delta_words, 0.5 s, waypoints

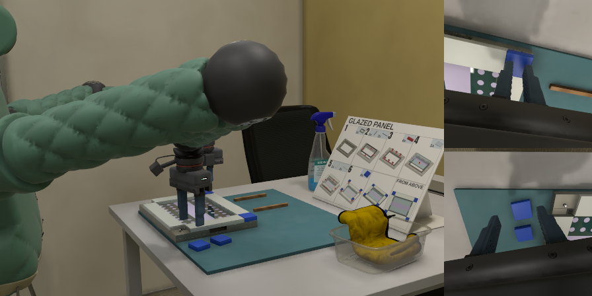R -85 382 1172, 0 100 0, -64 0 77, 56. L -65 414 1593, 0 100 0, 90 0 44, 16. Camera 476, -1 18 98, 100 3 0

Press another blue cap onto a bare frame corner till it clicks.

R left 1 L left 1 down 17
